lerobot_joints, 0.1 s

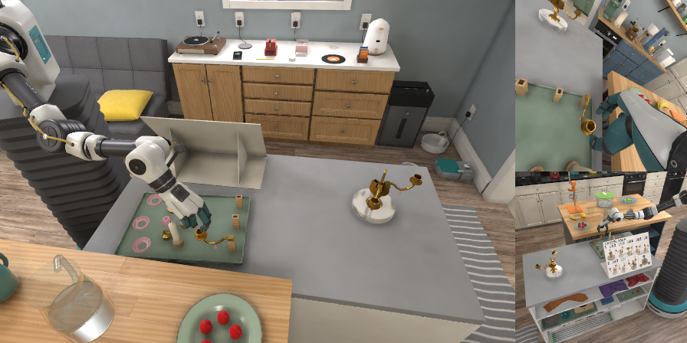R joints 36 44 51 22 -61 20, 500 -678 139, 0 0 -100, 73 -69 0, 42, tips 15 18 124, 24 75 126, 6 75 125, -10 40 66, -22 39 60. Torso joints 462. Base. Camera 561 -1226 798, 16 72 -68, 97 -25 -3
{"j1.pos": 36.1, "j2.pos": 44.1, "j3.pos": 51.5, "j4.pos": 22.2, "j5.pos": -60.5, "j6.pos": 20.3, "grip.pos": 44, "thumb_x.pos": 14.7, "thumb_y.pos": 17.9, "thumb_z.pos": 124.5, "index_x.pos": 23.7, "index_y.pos": 74.9, "index_z.pos": 125.8, "middle_x.pos": 6.0, "middle_y.pos": 75.5, "middle_z.pos": 125.0, "ring_x.pos": -10.1, "ring_y.pos": 39.8, "ring_z.pos": 65.9, "little_x.pos": -21.7, "little_y.pos": 38.8, "little_z.pos": 59.8, "t1.pos": 462.1, "forward.pos": 0.0, "left.pos": 0.0, "turn_left.pos": 0.0}

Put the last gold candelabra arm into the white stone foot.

{"j1.pos": 39.4, "j2.pos": 41.9, "j3.pos": 45.0, "j4.pos": 17.2, "j5.pos": -57.8, "j6.pos": 23.5, "grip.pos": 44, "thumb_x.pos": 14.7, "thumb_y.pos": 18.0, "thumb_z.pos": 124.5, "index_x.pos": 23.7, "index_y.pos": 74.8, "index_z.pos": 125.8, "middle_x.pos": 6.0, "middle_y.pos": 75.8, "middle_z.pos": 125.0, "ring_x.pos": -10.2, "ring_y.pos": 39.8, "ring_z.pos": 65.9, "little_x.pos": -21.2, "little_y.pos": 39.3, "little_z.pos": 59.3, "t1.pos": 462.1, "forward.pos": -0.1, "left.pos": -0.1, "turn_left.pos": 0.0}
